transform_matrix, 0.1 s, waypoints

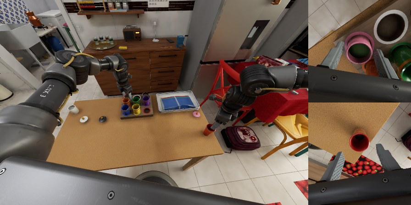R 458 -277 138, 0 0 -100, 87 -49 0, 66. L 650 307 56, 0 -1 -100, -50 -87 1, 63. Base. Camera 127 12 634, 64 10 -76, 15 -99 0
right matrix: 0.491 0.871 -0.004 0.458 0.871 -0.491 0.001 -0.277 -0.001 -0.004 -1.000 0.138; gripper: 0.066
left matrix: 0.869 -0.495 -0.003 0.650 -0.495 -0.869 -0.007 0.307 0.001 0.008 -1.000 0.056; gripper: 0.063
base: 0.000 0.000 0.000

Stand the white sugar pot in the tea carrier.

left matrix: 0.872 -0.490 0.003 0.649 -0.490 -0.872 -0.001 0.308 0.003 0.000 -1.000 0.084
